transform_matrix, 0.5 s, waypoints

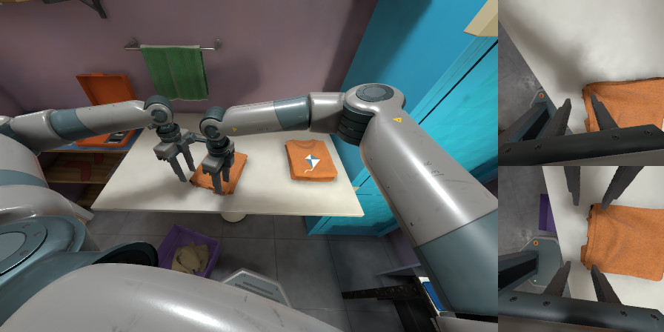R 423 226 81, -9 2 -100, 99 -5 -9, 50. L 429 377 80, -10 -10 -99, 99 -5 -10, 49. Base. Head 18 50. Camera 128 27 602, 61 20 -77, 31 -95 0
right matrix: 0.054 0.994 -0.093 0.423 0.998 -0.053 0.022 0.226 0.017 -0.094 -0.995 0.081; gripper: 0.050
left matrix: 0.038 0.994 -0.105 0.429 0.994 -0.049 -0.102 0.377 -0.106 -0.100 -0.989 0.080; gripper: 0.049
base: 0.000 0.000 0.000
head: 0.312 0.874

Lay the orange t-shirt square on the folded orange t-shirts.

right matrix: 0.055 0.997 0.059 0.435 0.998 -0.054 -0.023 0.224 -0.020 0.061 -0.998 0.063; gripper: 0.065
left matrix: 0.057 0.997 0.054 0.443 0.990 -0.050 -0.134 0.376 -0.130 0.062 -0.990 0.064; gripper: 0.065
